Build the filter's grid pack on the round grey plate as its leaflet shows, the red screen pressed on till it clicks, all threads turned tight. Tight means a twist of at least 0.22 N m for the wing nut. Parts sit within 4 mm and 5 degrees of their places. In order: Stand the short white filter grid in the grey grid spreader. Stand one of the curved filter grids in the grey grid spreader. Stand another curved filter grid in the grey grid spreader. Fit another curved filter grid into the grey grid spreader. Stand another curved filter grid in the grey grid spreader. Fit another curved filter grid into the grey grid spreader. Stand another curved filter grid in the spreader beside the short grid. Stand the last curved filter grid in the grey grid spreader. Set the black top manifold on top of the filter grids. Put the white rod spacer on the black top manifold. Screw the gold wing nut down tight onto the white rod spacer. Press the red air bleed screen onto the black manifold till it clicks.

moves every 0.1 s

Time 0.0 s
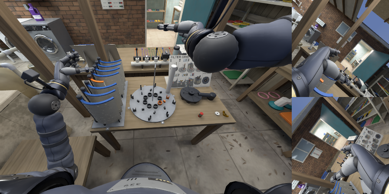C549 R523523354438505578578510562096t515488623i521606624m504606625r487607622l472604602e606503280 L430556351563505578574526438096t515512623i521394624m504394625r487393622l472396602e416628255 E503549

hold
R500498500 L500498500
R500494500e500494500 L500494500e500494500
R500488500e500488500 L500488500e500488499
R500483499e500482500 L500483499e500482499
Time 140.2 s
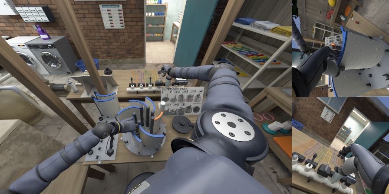C546 R539624449487587548495451587034t515522624i523572626m506572625r490540566l479539559e582559342 L476646325498587550401507485005t515465623i524446625m506445625r490457556l478459551e400600241 E460546

L501499499
L500499499
hold
hold
hold
hold
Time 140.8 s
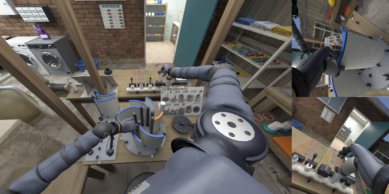C546 R539624449487587548495451587034t515522624i523572626m506572625r490540566l479539559e582559342 L476646325498587550401507485005t515465623i524446625m506445625r490457556l478459551e400600241 E460546

hold
L500499500
hold
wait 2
L500505499501499500500
L500511499
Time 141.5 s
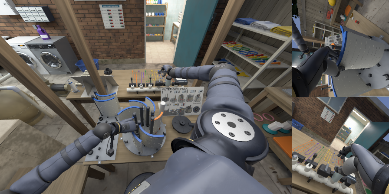C546 R539624449487587548495451587034t515522624i523572626m506572625r490540566l479539559e582559342 L476648325498586550401507484005t515465623i524446625m506445625r490457556l478459551e401601240 E460546

L500515499
L500515500
L500515500
L500513499
L500507499
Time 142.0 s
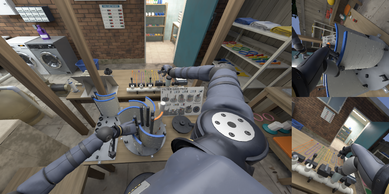C546 R539624449487587548495451587034t515522625i523572626m506572625r490540566l479539559e582559342 L476656325498586551402507484005t515465623i524446625m506445625r490457556l478459551e403604239 E460546

L500502499
L500501499500499500500
Lt507450467m497532475
hold
Lt504459478i494522488m498525482
Lt501485495i498508497m499510495
L499500500t500501500i500499500m500499500
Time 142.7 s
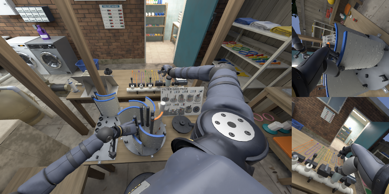C546 R539624449487587548495451587034t515522624i523572626m506572625r490540566l479539559e582559342 L476656325497586551402507483006t515466624i524446625m506445625r490457556l478459551e403604239 E460546

Lt500502500i500498500m500498500
Lt500502500i500497500m500497500
L500500500t500503500i500496500m500496500
Lt500510500i500486500m500487500r500500503l500500503
Li500486500m500487500r500501504l500501503
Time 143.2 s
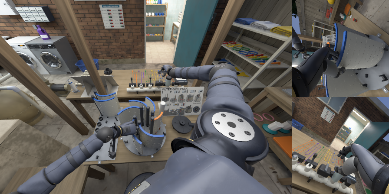C546 R539624449487587548495451587034t515522624i523572626m506572625r490540566l479539559e582559342 L476656325497586551402507483019t515472624i524439625m506437626r490457557l478459552e403604239 E460546

L500497500m500491500r500502507l501502506
L500489500t500502501l500501503
L500478500r500499503l500500503
L500465500r500500502l500500502
L500458500r500500502
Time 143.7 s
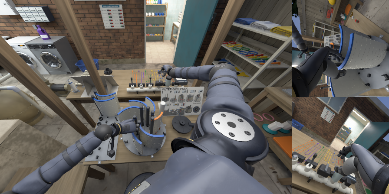C546 R539624449487587548495451587034t515522624i523572626m506572625r490540566l479539559e582559342 L476647325497586551402507483035t514478625i524429625m506428626r490459564l478460558e401601240 E460546

L500465499
L500476499r500501501l501500501
L500488500
hold
hold
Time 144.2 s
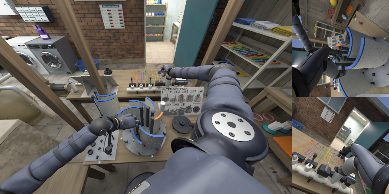C546 R539624449487587548495451587034t515522624i523572626m506572625r490540566l479539559e582559342 L476636325497586551402507483035t514478625i524428625m506428626r490460566l479460559e399597242 E460546

hold
B500500499
B500500493
B500500481
B500500467
R503500500 L502500500 B500500455
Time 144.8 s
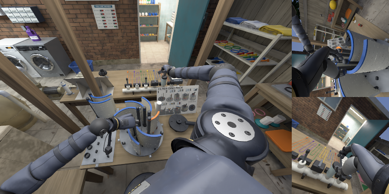C546 R539624449487587548495451587034t515522624i523572626m506572625r490540566l479539559e580559343 L477636325497586551402507483035t514478625i524428625m506428626r490460566l479460559e399597240 E460546

R504500500 B500500446
R503500499 L502499500500501500500 B500500437
L501499500 B500500430
R501500499 B500500425
B500500423
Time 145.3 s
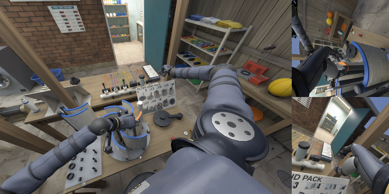C546 R540624449487587548495451587034t515522625i523572626m506572625r490540566l479539559e579559344 L477636325498586551402507484035t514478625i524428625m506428626r490460566l479460559e398597239 E460546

B500500423
B500500425
B500500429
B500500435
B500500443
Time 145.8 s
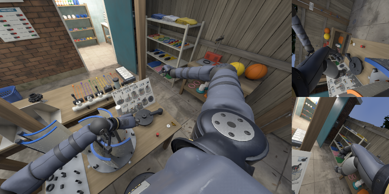C546 R540624449487587548495451587034t515522624i523572626m506572625r490540566l479539559e579559343 L477636325498586551402507484035t514478625i524428625m506428626r490460566l479460559e398597240 E460546

R498499499 B500500453
B500500464
R498499500 B500500476
R497499500 L498500499 B500500489
R496499500 L498500499500499500500
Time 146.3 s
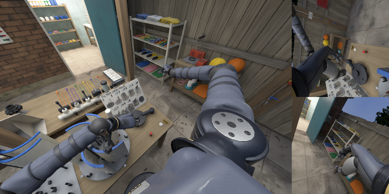C546 R539624449486587548495451587034t515522624i523572626m506572625r490540566l479539559e582559342 L476636325497586551402507484035t514478625i524428625m506428626r490460566l479460559e398597242 E460546

L498500499
L499500499500500500500
L500500500
hold
hold
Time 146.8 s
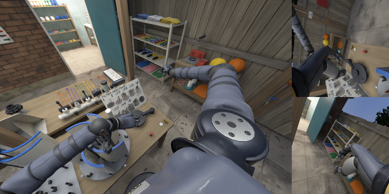C546 R539624449487587548495451587034t515522624i523572626m506572625r490540566l479539559e581559342 L476636325497586551402506483035t514478625i524428625m506428626r490460566l479460559e399597242 E460546

hold
hold
E505501
E524502
E555505
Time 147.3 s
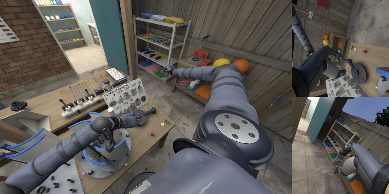C546 R550624447489587549499451587034t515522624i523572626m506572625r490540566l479539559e587559338 L481636326500586551401507488035t514478625i524428625m506428626r490460566l479460559e399597247 E463546

E589508
E618510
E636511
E640511
E629511
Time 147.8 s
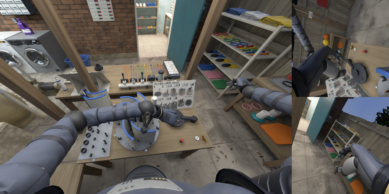C549 R658623386517587547546451574034t515522624i523572626m506572625r490540566l479539559e631558274 L535635322527586543410507544035t514478625i524428625m506428626r490460566l479460559e424596300 E496549

E605509
E571506
hold
hold
hold
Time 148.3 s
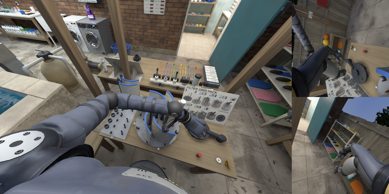C551 R705623315534587537571451551034t515522624i523572626m506572625r490540566l479539559e637557222 L567634302541586529434507574035t514478625i524428625m506428626r490460566l479460559e455595324 E518551

hold
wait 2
L499499501
L493495506500496499500
L485489513499492499500
L476483522499487499500
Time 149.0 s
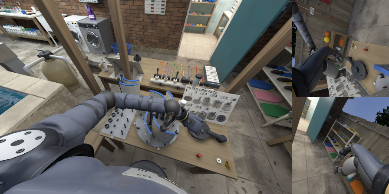C551 R705623315534587537571451551034t515522624i523572626m506572625r490540566l479539559e637557222 L562631306540586532428508569035t514478625i524428625m506428626r490460566l479460559e451595324 E518551

L469478529499484498500
L466476532498482497500
L465477532498481498500
L466480533498481498500
L466482533498481498500
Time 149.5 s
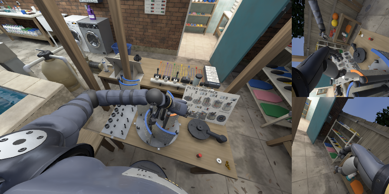C551 R705623315534587537571451551034t515522624i523572626m506572625r490540566l479539559e637557222 L544619323531586541410513541035t514478625i524428625m506428626r490460566l479460559e432593324 E518551

L466486533497481498500
L466488533496481498500
L466491534496481498500
L466494533496482499500
L466498534495482499500
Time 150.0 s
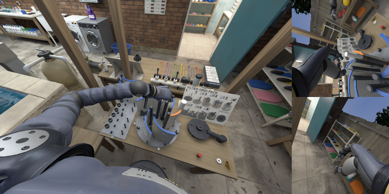C551 R705623315534587537571451551034t515522624i523572626m506572625r490540566l479539559e637557222 L525614341519588543402518506035t514478625i524428625m506428626r490460566l479460559e416591319 E518551

L467501533494482499500
L467504533494482498500
L467506533494482498500
L467508533493482499500
L467509534493482499500
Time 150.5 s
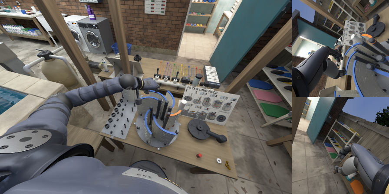C551 R705623315534587537571451551034t515522624i523572626m506572625r490540566l479539559e637557222 L507617359508593536406520471035t514478625i524428625m506428626r490460566l479460559e405589314 E518551

L467510534493482498500
L467510533493482498500
L467510533493482498500
L466510533494482499500
L466511533493483499500
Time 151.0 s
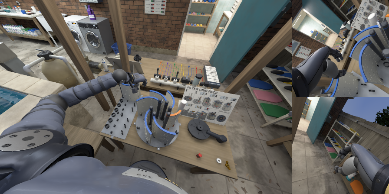C551 R705623315534587537571451551034t515522624i523572626m506572625r490540566l479539559e637557222 L488623377501597525422517439035t514478625i524428625m506428626r490460566l479460559e400588311 E518551

L467510533493483498500e497495501
L467510534493482498500
L466510534493482499500
L467510533493482499500
L467510533494482498500
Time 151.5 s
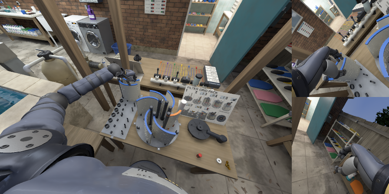C551 R705622315534587537571451551034t515522624i523572626m506572625r490540566l479539559e637557222 L470629394499599511447509415035t514478625i524428625m506428626r490460566l479460559e400586312 E518551

L467510533494482498500
L467512533493483499500
L470520530494485499500
L476530524495487499500
L485531514498492499500
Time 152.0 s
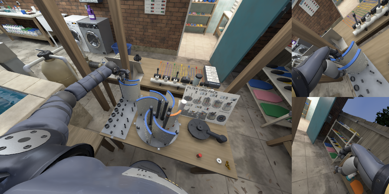C551 R705622315534587537571451551034t515522624i523572626m506572625r490540566l479539559e637557222 L456638408500600500471500404035t514478625i524428625m506428626r490460566l479460559e407588316 E518551

L494525505500497500500
L499514500
L500505499
hold
L500500500
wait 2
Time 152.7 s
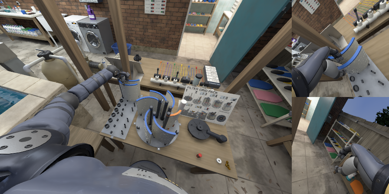C551 R705622315534587537571451551034t515522625i523572626m506572625r490540566l479539559e637557222 L454645410500600500474500403035t514478625i524428625m506428626r490460566l479460559e409590316 E518551

L502507500500499500500t501494500i500505500m500505500
L503514500t501493500m500506500
L502517499t500493500i500505500m500506500
L500516500t500494500i500506500m500506500
L500514500t500495500i500505500m500506500
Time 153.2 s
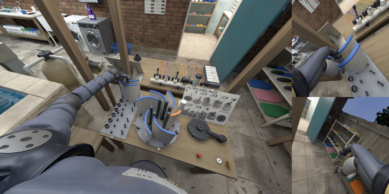C551 R705622315534587537571451551034t515522624i523572626m506572625r490540566l479539559e637557222 L455651410500600500475500403020t515470625i524435626m506436626r490460566l479460559e411593316 E518551

L500511500t500494500i500506500m500506500
L499507500t500494500i500506500m500506500
L500504500t500494500i500506500m500506500
Lt500499499i499506499m500501499
L500501500t501485495i498506498m500506497
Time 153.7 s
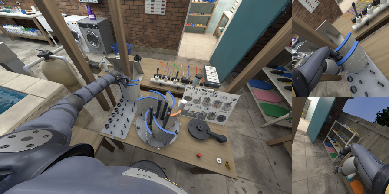C551 R705622315534587537571451551034t515522625i523572626m506572625r490540566l479539559e637557222 L455655410500600500475500403009t515467626i524443626m506443626r490460566l479460559e412594316 E518551

Lt505462481i496516493m499516491r500499498l500500498
Lt509447464i495525486m498525484r500500497
Lt510445458i494529483m498527481r500500497l500500497
Lm498528481r500500497
L500498500t510447459r500500497l501499498
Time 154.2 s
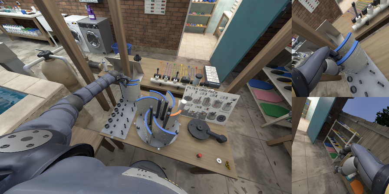C551 R705622315534587537571451551034t515522624i523572626m506572625r490540566l479539559e637557222 L455655410500600500475500403005t515463624i524443625m506443625r490460562l479460556e412594316 E518551

L500491500r500500497l501499498
L500482500r500500497l500499498e494491502
L500470500e491486503
L500460499r500499497l500500498
L500452499
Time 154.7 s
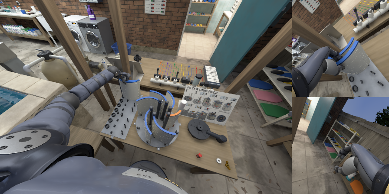C551 R705623315534587537571451551034t515522624i523572626m506572625r490540566l479539559e637557222 L455644410500600500475500403005t515463624i524443625m506443625r490460558l479459553e409589316 E518551

L500449500l500499498
L500447501
L500448500r499499499
L499447500
L500447500
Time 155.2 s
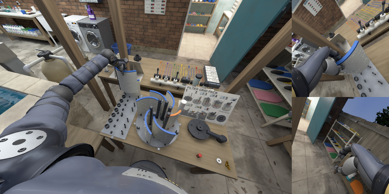C551 R705623315534587537571451551034t515522624i523572626m506572625r490540566l479539559e637557222 L455617410500600500475500403005t515463624i524443625m506443625r490458556l478458551e406580319 E518551

L501447500
L500449500
L500451500e503479509
L500455500e504479509
L500465500
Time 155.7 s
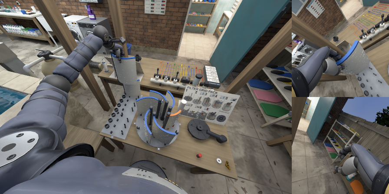C551 R705623315534587537571451551034t515522624i523572626m506572625r490540566l479539559e637557222 L455590410500600500475500403005t515463624i524443625m506443625r490458556l478458551e407570324 E518551

L500476499
L500488499
L500495500
hold
hold
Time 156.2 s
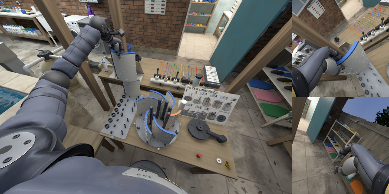C551 R705623315534587537571451551034t515522624i523572626m506572625r490540566l479539559e637557222 L455584410500600500475500403005t515463624i524443625m506443625r490458556l478458551e408567325 E518551

hold
hold
hold
L500500499
hold
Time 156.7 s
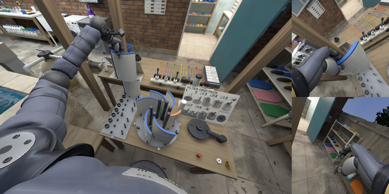C551 R705623315534587537571451551034t515522624i523572626m506572625r490540566l479539559e637557222 L455584410500600500475500403005t515463624i524443625m506443625r490458556l478458551e408567325 E518551

L500499499
hold
hold
L507495492500499500500
L516492483500498500500
